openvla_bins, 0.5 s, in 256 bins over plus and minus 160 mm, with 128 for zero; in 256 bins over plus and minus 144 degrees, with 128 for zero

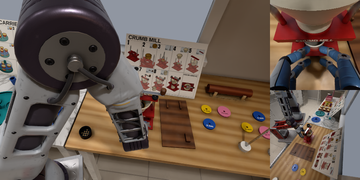R 8 164 756, 3 7 100, 99 13 -4, 22, tips 19 -19 147, 18 19 146, -18 19 146, -18 -19 146. Base. Camera 708, 7 -66 -75

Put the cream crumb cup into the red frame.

129 122 134 129 128 128 45 128 128 128 128 128 128 128 128 128 128 128 128 128 128 128
